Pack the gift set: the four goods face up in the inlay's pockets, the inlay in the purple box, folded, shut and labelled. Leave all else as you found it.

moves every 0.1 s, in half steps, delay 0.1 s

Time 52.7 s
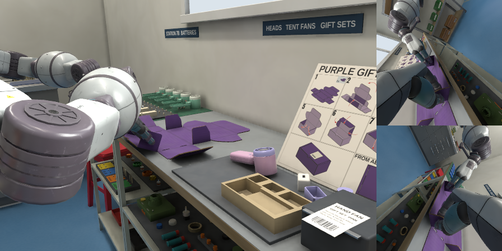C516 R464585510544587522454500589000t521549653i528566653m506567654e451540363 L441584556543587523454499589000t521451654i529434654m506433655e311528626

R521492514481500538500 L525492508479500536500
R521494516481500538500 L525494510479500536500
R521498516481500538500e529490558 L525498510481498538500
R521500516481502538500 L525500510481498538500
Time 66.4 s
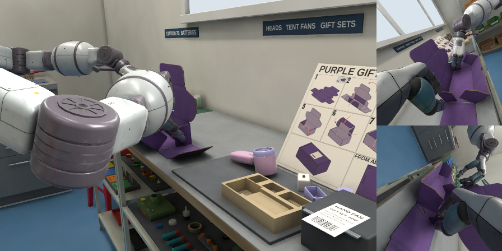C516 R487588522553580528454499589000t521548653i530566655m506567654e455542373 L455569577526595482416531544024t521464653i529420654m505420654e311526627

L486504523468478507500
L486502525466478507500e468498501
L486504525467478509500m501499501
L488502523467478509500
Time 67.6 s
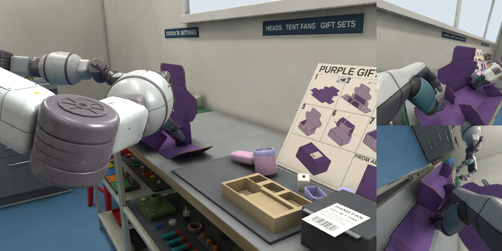C516 R487588522553580528454499589000t522548653i530566655m506567654e455542373 L446569588532570436405524479024t521464653i529420654m505419654e291527626

L484506521468478507500
L484506521468478507500
L486506519467478509500
L485506517468478507500
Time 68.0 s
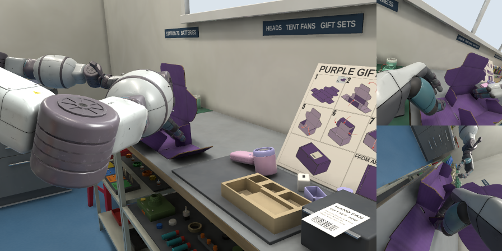C516 R487588522553580528454499589000t522548653i530566655m506567654e455542373 L443570592539556427409512461024t521464653i529420654m505419654e285527626

L491504511480486504500
L496502504492494503500
hold
L502502502
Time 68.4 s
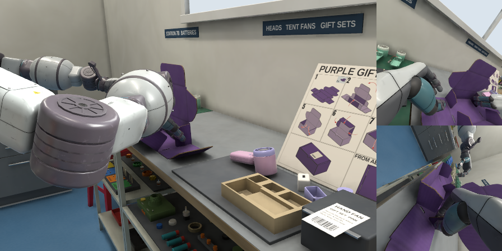C516 R487588522553580528454499589000t522548653i530566655m506567654e455542373 L442570593543550425411506454024t521464653i529420654m505419654e283526625

hold
Lt500503501i500495501
Lt499521502i501474500m500486501
Lt498544499i501446492m500458498
Lt499563486i500433479m500436486
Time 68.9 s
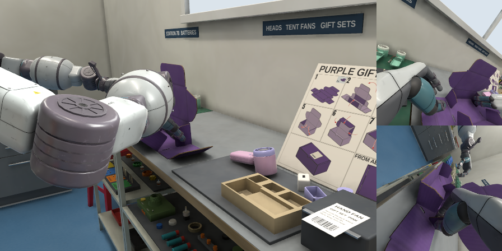C516 R487588522553580528454499589000t522548653i530566655m506567654e455542373 L442570593543550425411506454034t521469655i530413655m505417654e283526625

Lt499558479m500437478
Lt501540477i499476486
Lt501519486i500488491
Lt503507493m501494495
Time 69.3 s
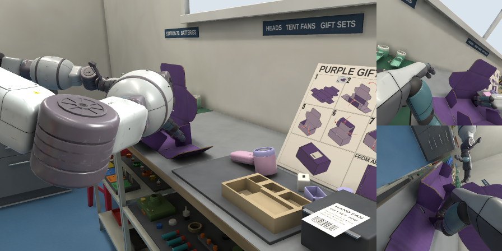C516 R487588522553580528454499589000t522548653i530566655m506567654e455542373 L442570593543550425411506454119t519537638i530347636m505346637e283526625

Lt501502497
hold
L505508494m500499499
L514526477498500498500e516510501
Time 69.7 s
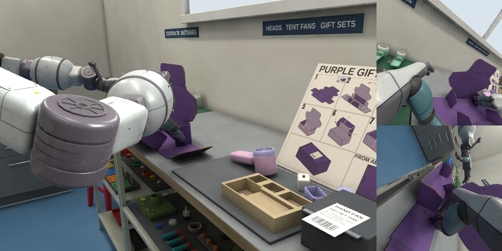C516 R487588522553580528454499589000t522548653i530566655m506567654e455542373 L442570593543550425411506454119t521544630i530341630m506340632e283526625

L521542460
L524550454496500498500
L526550454496500498500
L524552456
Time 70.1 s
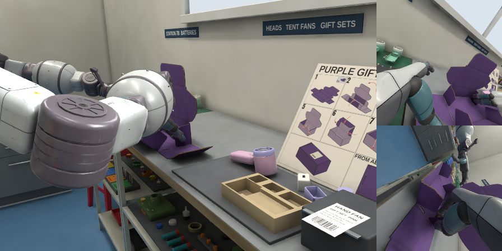C516 R487588522553580528454499589000t522548653i530566655m506567654e455542373 L445576587543549424411506454119t521545630i530341630m506340631e287529625

L524550456498500498500
L525550458
L524552456
L528542451
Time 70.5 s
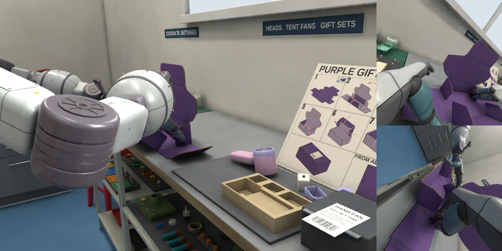C516 R487588522553580528454499589000t522548653i530566655m506567654e455542373 L450586578543547423411506454119t521545630i530341630m506339631e293537624

L530532447
L531520441
L531514439
L533508439e584430517
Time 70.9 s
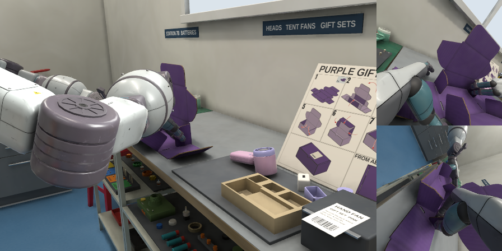C516 R487588522553580528454499589000t522548653i530566655m506567654e455542373 L456593565544546423411507454119t521545630i530341630m506339631e307534625

L528504451500500502500e573442510
L518504472
hold
L506504498t503499500
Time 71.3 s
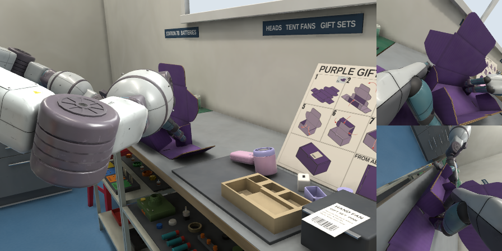C516 R488588522553580528454499589000t522548653i530566655m506567654e455542373 L459593557543547423411506455119t519545630i530341630m506339631e315528626

Rt505516494i499486494
Lt504499501
hold
hold
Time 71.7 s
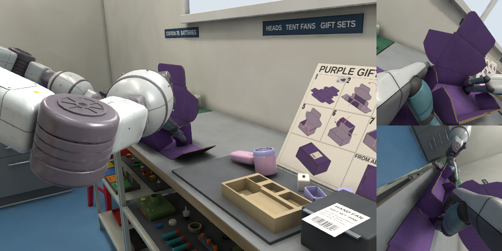C516 R488588522553580528454499589000t522547653i530565654m506566653e455542373 L459593557543547423411506455119t520545629i530341630m506339631e315528626

Rm499500500
Lt503499501
hold
Lt503498501
hold
Lt503498501
L506502500t501499501i500502503m500503503
L506500500i500506506m500506506
L506500501500496502500t500499501i500509509m500510509
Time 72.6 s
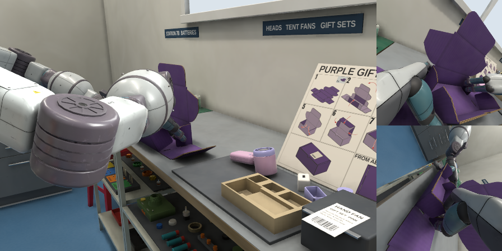C516 R488588522553580528454499589000t522547653i530565654m505566653e455542373 L459593557543547423411506455119t521545629i530341632m506341633e315528626

L506498501i500511510m500511510
L508498501498496502500i500511509m500511509
L506498501498496502500i500512509m500511509
L506498501i500500499m500511508
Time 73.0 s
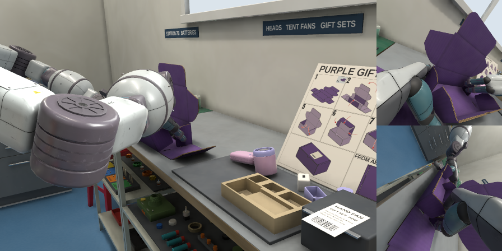C516 R488588522553580528454499589000t522547653i530565654m505566653e455542373 L460593557543547423411506454119t519545630i530351641m506352643e316525626

L506498500500498502500t502500500m500512507
Ri499487495m501497499 L504500500500498504500m500512506
L506498501m499513504
L506498501498498502500m499513502
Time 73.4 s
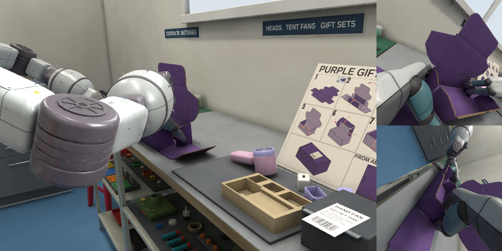C516 R488588522553580528454499589000t522547653i530565654m505566653e455542373 L460592558544547424412505452119t519545630i530352641m507365652e317523627

L506500500498498502500t502498501i500501500m499500500
L504500500498496504500t502495504i500503502m499500500
L504498502
L506498501i500502501m500501500
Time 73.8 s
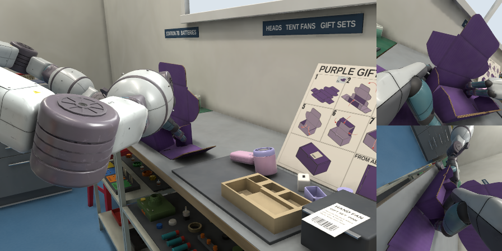C516 R488588522553580528454499589000t521547653i529565654m506565653e455542373 L460591558545547424413504452119t519545629i530352641m506368653e318521627

L506498501t502497502
L506498501498496502500
L506498501
L506496501498496502500
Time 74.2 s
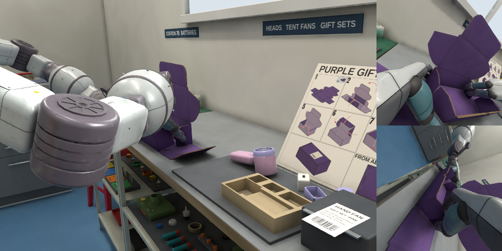C516 R488588522553580528454499589000t521547653i529565654m506565653e455542373 L460591559545547424413503451119t519544630i530355642m506368653e319519627

L508496501
L508498501
hold
hold
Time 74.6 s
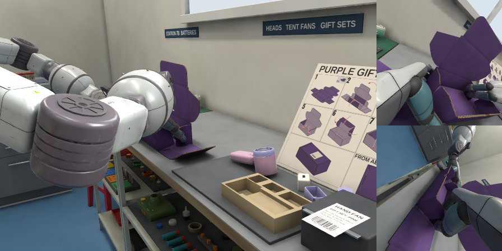C516 R488588522553580528454499589000t521547653i529565655m506565653e455542373 L461590559545547424413503450119t519544630i530354642m506368653e319518627

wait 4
Rt503509498i500494498m500500499
Rt501500500i500499500m500499500
Rt500499500i500501500m500501500
hold
Rt500500499i500501499m500502500 L502500500500498502500m500503501
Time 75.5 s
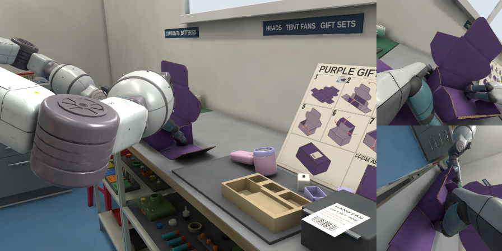C516 R488589522553580528454500589001t521544653i529566655m506565653e455542374 L461590559546547424414503450119t520544631i530354642m506367653e320518627

Rm500502500 L500500500500498502500t500497502i500502501
Rt500496500i500506500m500506501 Lt500496503i500503502m500504501
Rt500491500i500514500m500510501 Li500504502
Rt500487500i500514500m500513501 Lt500495503i500504502m500504500
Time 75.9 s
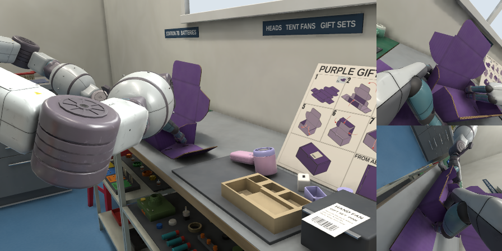C516 R488590522552580528454500589004t521543653i529568654m506568653e455542374 L461590559546547424414502449119t520543631i530354642m506368654e321516627

Rt500490500i501509500 Lt500493504i500506503m500506501
Rt500496500
Lt500494504i500505503
Rt501502500m500501500 Lt500494504i500505502m500506501
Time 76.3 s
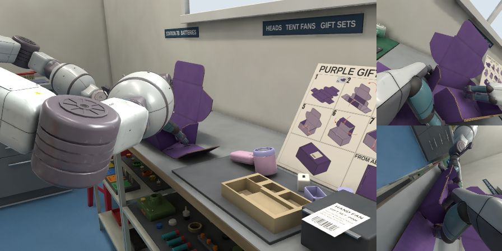C516 R488590522552581528454500589029t521531653i530581654m506580654e455542374 L461590559546547424414502449119t520539633i529358644m506371654e321516627

Lt502492506i500504503m499504501
Lt502492506i500505503m499504501
L500502500502500498500t502492505
R502478496497498506500 L500504500t501493505i500505503m500504500
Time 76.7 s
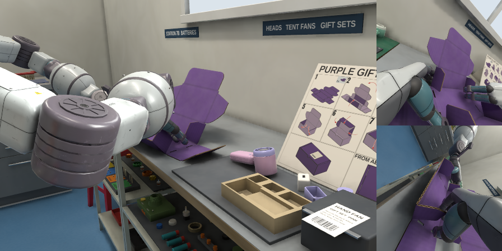C516 R488590522552581528454500589028t522533653i530581654m506581654e455542374 L462590559546547424414502449119t521530640i529364648m506377655e321516627

R501442490489496517500t500501500 L498506500502500498500t500494504i500505502
R505410486486494523500 L500504500502500498500t500494503i500505502m500504500
R503432490489496517500t499501500 Lt500488503i500510504m500508499
Lt500488504i500509504m500509499
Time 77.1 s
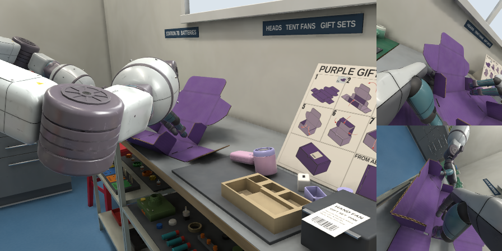C516 R488580520544586525452500588027t522534653i530581654m506581654e458537375 L462591559547547425414504449119t522523645i529369650m506380655e320517627

Lt500487503i501510504m500508499
R500500500 Lt500485504i500515505m500513499
R502482496496498504500 L500500500500500500500t500484504i500514504m500512499
R503456492493496513500 L496500498500500498500t500486504i500512503m500510499
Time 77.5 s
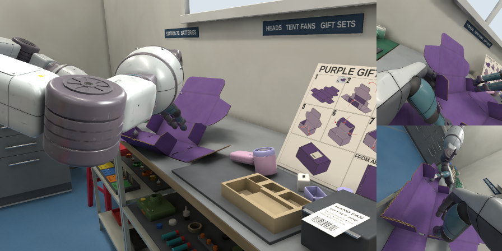C516 R488577520541588523451500587027t521534653i530581654m506581654e459534376 L462591559547547425414504449096t522504651i529384656m506392654e320518627

R518436476491496517500 Lt500477504i500514499m500497500
R536434455493498513500 Lt500505500i501491496m499484501
R556446445497498506500 Li501486496m499483501
R566462454 Li501481496m500489500
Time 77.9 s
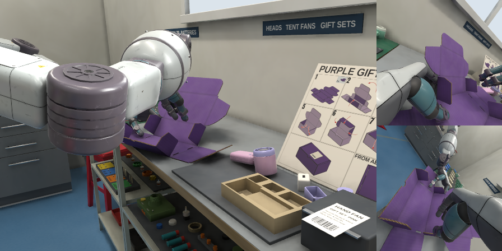C516 R492565513533592520449500586027t521534653i530581654m506581654e460528374 L461591559547547425414505449082t522492655i529391655m506388654e319519627

R569478482498500502500e507484507 Li501489498
R569486510e515488533 Li500499500
R539496509e510492521 Lt500501500i500504502
R495506482 Lm500501500
